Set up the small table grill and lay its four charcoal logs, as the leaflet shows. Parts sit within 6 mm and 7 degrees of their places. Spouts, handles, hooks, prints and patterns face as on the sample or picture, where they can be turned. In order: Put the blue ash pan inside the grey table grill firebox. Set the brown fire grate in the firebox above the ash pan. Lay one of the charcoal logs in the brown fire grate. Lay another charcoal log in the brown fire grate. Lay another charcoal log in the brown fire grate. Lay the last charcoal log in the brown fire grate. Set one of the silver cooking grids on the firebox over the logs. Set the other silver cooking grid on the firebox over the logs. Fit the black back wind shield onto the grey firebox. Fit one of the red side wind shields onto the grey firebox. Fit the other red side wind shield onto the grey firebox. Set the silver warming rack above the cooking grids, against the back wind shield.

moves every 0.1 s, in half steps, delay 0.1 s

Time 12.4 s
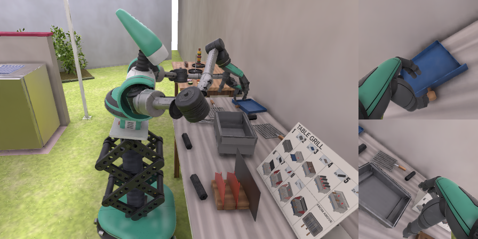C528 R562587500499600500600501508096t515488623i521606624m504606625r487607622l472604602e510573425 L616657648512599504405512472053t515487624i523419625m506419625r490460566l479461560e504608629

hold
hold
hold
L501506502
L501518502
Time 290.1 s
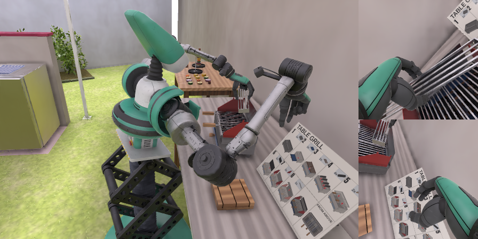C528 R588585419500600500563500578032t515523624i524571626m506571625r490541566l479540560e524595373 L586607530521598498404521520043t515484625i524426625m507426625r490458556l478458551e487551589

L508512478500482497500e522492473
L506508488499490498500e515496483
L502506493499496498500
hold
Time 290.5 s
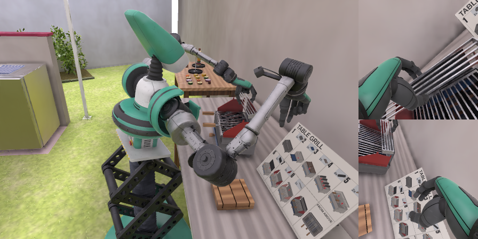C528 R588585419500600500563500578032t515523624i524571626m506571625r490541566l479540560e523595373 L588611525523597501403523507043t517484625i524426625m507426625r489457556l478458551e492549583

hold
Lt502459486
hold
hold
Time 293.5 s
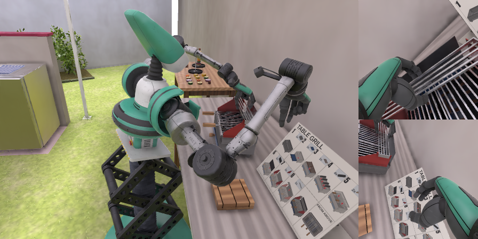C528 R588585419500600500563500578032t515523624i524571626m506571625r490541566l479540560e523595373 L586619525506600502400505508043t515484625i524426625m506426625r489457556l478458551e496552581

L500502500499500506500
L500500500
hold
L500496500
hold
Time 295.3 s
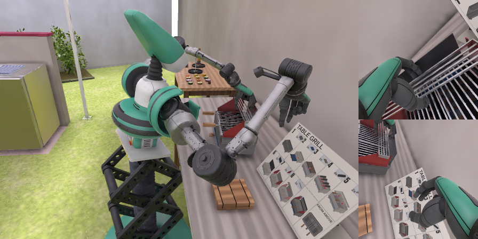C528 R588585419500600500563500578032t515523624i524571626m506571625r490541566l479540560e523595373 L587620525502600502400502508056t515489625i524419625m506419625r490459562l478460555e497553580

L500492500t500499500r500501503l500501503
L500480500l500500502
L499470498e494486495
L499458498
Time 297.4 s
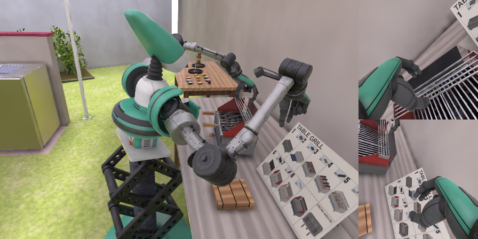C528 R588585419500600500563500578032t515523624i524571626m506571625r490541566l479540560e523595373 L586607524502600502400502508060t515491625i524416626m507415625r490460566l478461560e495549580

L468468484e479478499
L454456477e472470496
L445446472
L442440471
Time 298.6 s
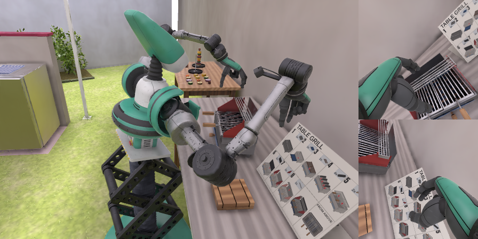C528 R588585419500600500563500578032t515523624i524571626m506571625r490541566l479540560e523595373 L564585514502600502400502508085t515503625i524404626m507403625r490460566l478461560e482538579

hold
hold
hold
L500500500
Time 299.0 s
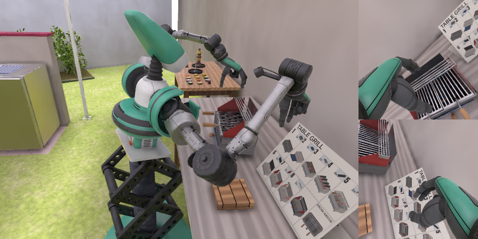C528 R588585419500600500563500578032t515523624i524571626m506571625r490541566l479540560e523595373 L564585514502600502400502508085t515503625i524404626m507403625r490460566l478461560e482538579

hold
hold
hold
hold
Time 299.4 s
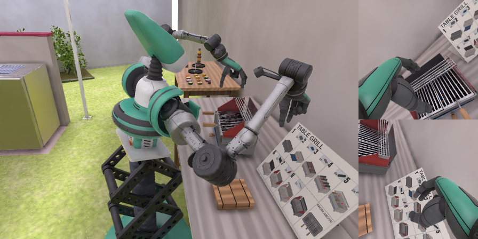C528 R588585419500600500563500578032t515523624i524571626m506571625r490541566l479540560e523595373 L564585514502600502400502508085t515503625i524404626m507403625r490460566l478461560e482538579

done
